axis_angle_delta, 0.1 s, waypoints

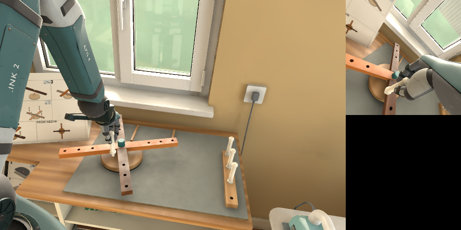R 519 121 171, 1 -1 -100, 97 24 1, 9, tips 16 33 124, 24 57 125, 6 57 125. Base. Camera -17 -309 706, 79 30 -54, 40 -91 7

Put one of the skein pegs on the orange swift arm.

position: -0.6 5.9 0.0; rotation: 0.01 0.08 1.00 6.5; gripper: 0.0; thumb: 0.0 0.5 -0.1; index: 0.0 -0.2 -0.1; middle: 0.1 -0.2 -0.1
base: 0.1 0.0 0.0
